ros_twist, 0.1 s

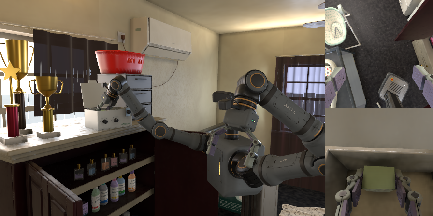R 659 -350 590, 39 -57 -72, -83 -56 0, 48. L 305 463 554, 39 19 -90, 48 -88 2, 106. Camera 604 1057 762, -20 -97 -11, -98 20 1

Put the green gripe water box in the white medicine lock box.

right_twist: {linear: {x: -0.001, y: 0.003, z: -0.024}, angular: {x: 0.00, y: 0.00, z: 0.00}}
right_gripper: {position: 0.040}
left_twist: {linear: {x: 0.000, y: 0.000, z: 0.000}, angular: {x: 0.00, y: 0.00, z: 0.00}}
left_gripper: {position: 0.106}
